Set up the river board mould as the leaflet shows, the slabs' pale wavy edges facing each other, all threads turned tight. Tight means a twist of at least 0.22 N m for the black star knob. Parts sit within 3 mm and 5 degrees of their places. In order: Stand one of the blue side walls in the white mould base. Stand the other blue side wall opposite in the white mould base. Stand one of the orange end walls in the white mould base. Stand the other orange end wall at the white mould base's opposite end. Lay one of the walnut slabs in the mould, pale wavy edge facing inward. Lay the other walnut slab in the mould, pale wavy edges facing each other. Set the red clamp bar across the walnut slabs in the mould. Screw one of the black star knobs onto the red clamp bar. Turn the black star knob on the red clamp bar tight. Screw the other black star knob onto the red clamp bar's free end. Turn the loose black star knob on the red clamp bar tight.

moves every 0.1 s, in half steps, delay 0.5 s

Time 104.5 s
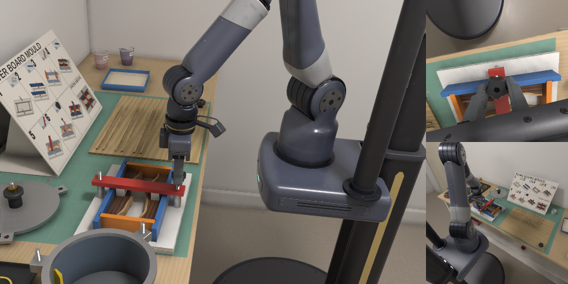C530 R491650463499600500503500400033e536524484

R502506500
hold
hold
R502504502500526500500
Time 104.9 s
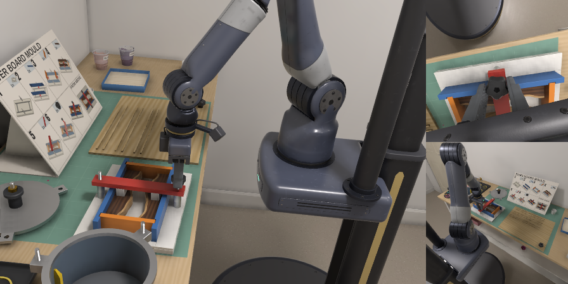C530 R491653463499600500503500400033e534525484

R502502502500554500500
R502502502500580500500
R502502500500600500500
R502502500500610500500
R502502500498610500500
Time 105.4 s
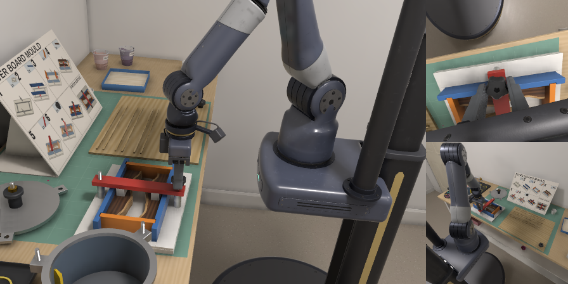C530 R491653463499600500500500400033e534525483

R502502500498612500500
R502502500498610500500
R502502500498612500500
R502502500498608500500
